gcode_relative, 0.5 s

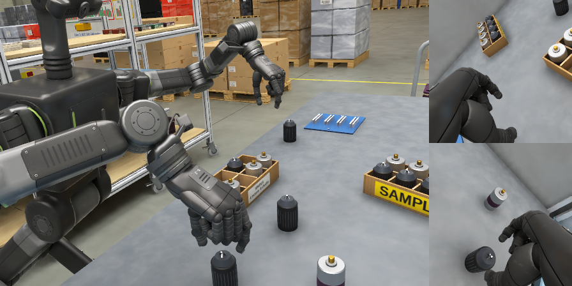R 526 -284 96, 0 0 -100, 100 -7 0, 32, tips 15 14 124, 15 79 125, 6 44 74, -10 40 66, -21 39 59. L 500 297 163, 0 0 -100, -86 50 0, 33, tips 15 -14 124, 15 -79 125, 7 -43 74, -10 -40 66, -21 -39 60. Base. Camera 696 -742 456, -32 88 -36, 95 31 -9

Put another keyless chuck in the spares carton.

T1 G91 G1 X-0.1 Y1.6 Z-32.6 A0.0 B0.0 C0.0 S32.3
T2 G91 G1 X0.0 Y0.0 Z0.0 A0.0 B0.0 C0.0 S32.7
